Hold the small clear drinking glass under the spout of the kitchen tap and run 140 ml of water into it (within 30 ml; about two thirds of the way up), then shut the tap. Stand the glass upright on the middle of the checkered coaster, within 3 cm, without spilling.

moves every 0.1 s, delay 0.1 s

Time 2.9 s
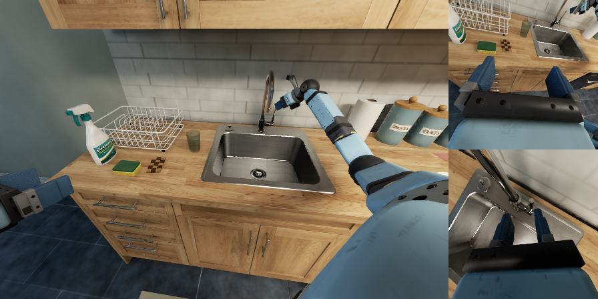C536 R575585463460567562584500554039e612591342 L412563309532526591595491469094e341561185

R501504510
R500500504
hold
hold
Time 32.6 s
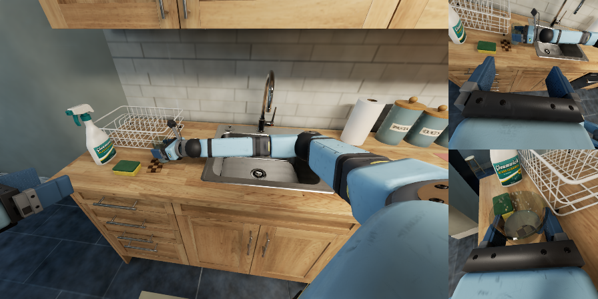C536 R430603393410526536538500593064e572580363 L412563309532526591595491469094e341561185

R495500498
hold
hold
R497500501
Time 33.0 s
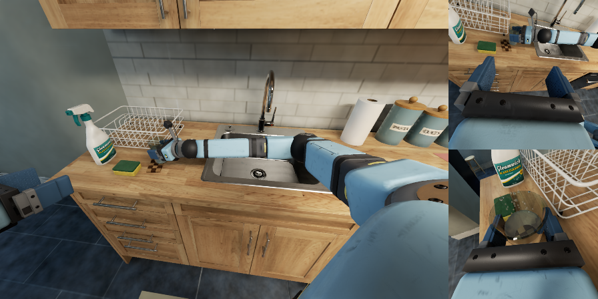C536 R428604393411526536538500593064e568582363 L412563309532526591595491469094e341561185

R493503503
R488506504
R483509506
R483510506
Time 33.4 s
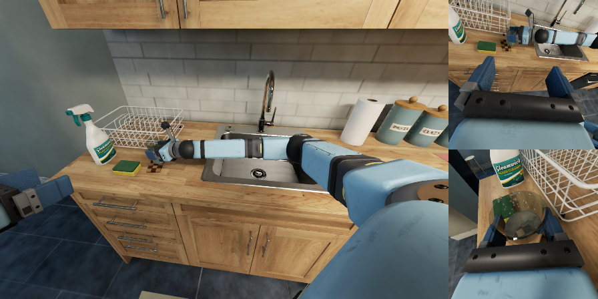C536 R424606394410526536538500593064e565583363 L412563309532526591595491469094e341561185

R485510505
R491510503
R496508501
R499505500
